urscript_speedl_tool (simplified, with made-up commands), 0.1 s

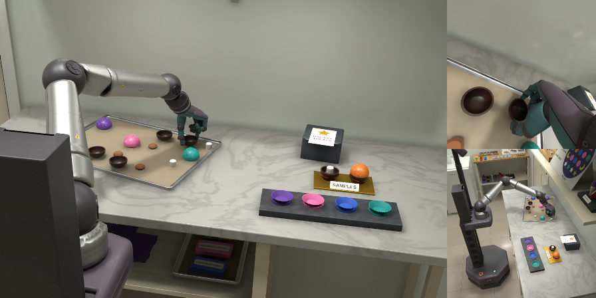R -80 733 1546, 0 100 0, 62 0 78, 35, tips 15 13 124, 15 82 126, 6 44 74, -10 40 66, -21 39 60. Base. Camera 763, 2 45 90, 100 -4 0

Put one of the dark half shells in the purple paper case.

speedl(in_tool([0.000, 0.000, 0.000, 0.00, 0.00, 0.00]), a=5)
rq_move(176)
set_thumb([0.000, 0.000, 0.000])
set_index([0.000, -0.019, 0.000])
set_middle([0.000, 0.000, 0.000])
set_ring([0.000, 0.000, 0.000])
set_little([0.000, 0.000, 0.000])
set_base([0.000, 0.000, 0.00])
